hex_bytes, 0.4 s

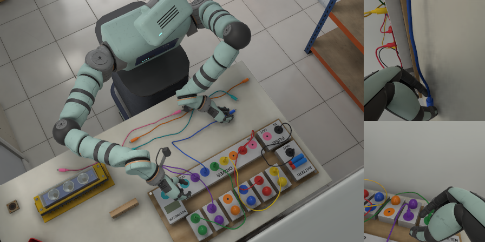R 2 1193 267, 59 78 22, 34 0 -94, 10, tips 13 23 105, 13 55 105, 6 36 63. L 169 1332 595, 68 62 39, -53 6 84, 10, tips 11 -23 104, 13 -56 105, 5 -37 63. Base. Camera 2180, -1 92 39, 100 1 0

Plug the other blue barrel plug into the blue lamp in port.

800800800800800800DE1800800800800800800800800800800800800800800800FB67FA7AC800801867802800800800800800800
